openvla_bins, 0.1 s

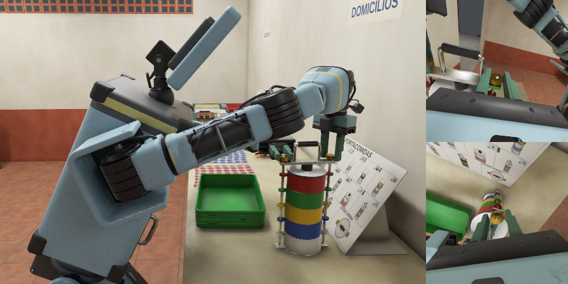R 343 38 979, 0 97 25, 58 21 -79, 35. L 205 40 973, 7 33 -94, -100 2 -7, 27. Base. Camera 580, 0 -97 -25

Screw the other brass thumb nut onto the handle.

128 128 128 128 93 119 82 128 128 128 128 128 128 40 128 128 128
